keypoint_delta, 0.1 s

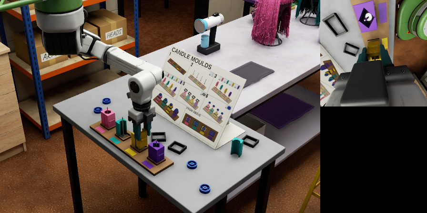R -64 995 1347, 0 100 0, -74 0 -67, 37. Base. Camera 1944, 0 54 84, 100 0 0

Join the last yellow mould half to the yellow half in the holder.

R500503500493501494507501507 B500500500
